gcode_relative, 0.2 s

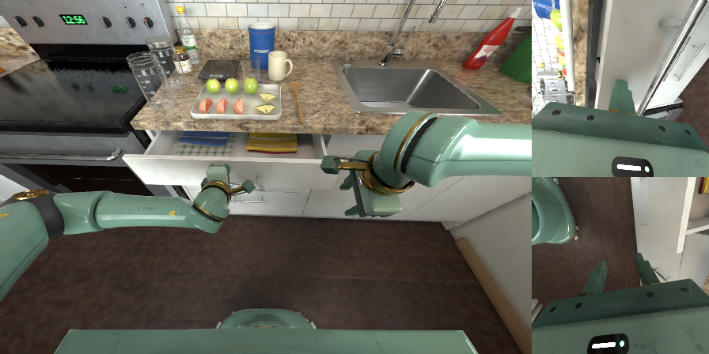R 383 -186 182, 24 0 -97, 97 1 24, 50. L 539 125 96, 91 1 -41, -41 0 -91, 0. Base. Head 0 52. Camera 176 0 528, 62 0 -79, 0 -100 0

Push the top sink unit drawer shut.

T2 G91 G1 X14.8 Y0.9 Z-1.8 A0.1 B-2.0 C0.1 S0.1
